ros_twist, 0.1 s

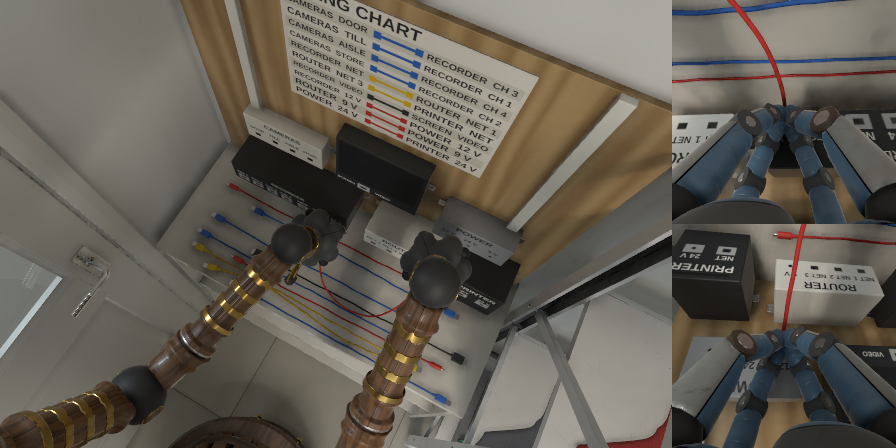R 805 -198 250, 49 4 -87, 56 75 34, 0, tips 0 -9 180, 9 0 180, 1 10 180, -8 1 181. L 789 56 94, 47 -3 -88, -58 74 -34, 0, tips 0 9 180, 8 1 181, -1 -9 181, -10 0 181. Base. Camera 409 -166 1264, 33 17 -93, 48 -88 0

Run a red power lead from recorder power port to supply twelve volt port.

right_twist: {linear: {x: 0.000, y: 0.000, z: 0.000}, angular: {x: 0.00, y: 0.00, z: 0.00}}
right_gripper: {position: 0.000}
right_thumb: {thumb_x: 0.000, thumb_y: 0.000, thumb_z: 0.000}
right_index: {index_x: 0.000, index_y: 0.000, index_z: 0.000}
right_middle: {middle_x: 0.000, middle_y: 0.000, middle_z: 0.000}
right_ring: {ring_x: 0.000, ring_y: 0.000, ring_z: 0.000}
left_twist: {linear: {x: 0.015, y: -0.004, z: -0.008}, angular: {x: 0.00, y: 0.00, z: 0.00}}
left_gripper: {position: 0.000}
left_thumb: {thumb_x: 0.000, thumb_y: 0.000, thumb_z: 0.000}
left_index: {index_x: 0.000, index_y: 0.000, index_z: 0.000}
left_middle: {middle_x: 0.000, middle_y: 0.000, middle_z: 0.000}
left_ring: {ring_x: 0.000, ring_y: 0.000, ring_z: 0.000}
cmd_vel: {linear: {x: 0.000, y: 0.000}, angular: {z: 0.00}}
